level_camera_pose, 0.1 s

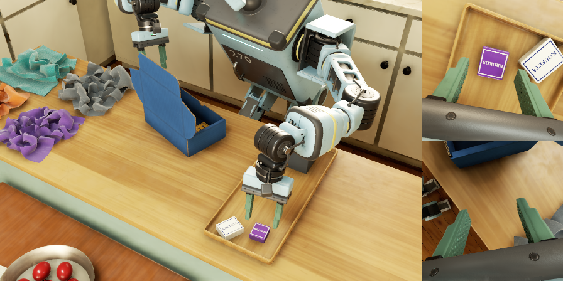R -197 868 1388, 9 93 -36, -79 -16 -59, 60. L 114 925 786, -10 97 -24, -91 1 41, 60. Base. Camera 987, -1 65 76, 100 1 0
R451717597509593464421484441060 L528731447490597476409501541060 B500500500

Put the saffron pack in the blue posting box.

R451717598509593464422484439060 L531731448491597476408501540060 B504509490
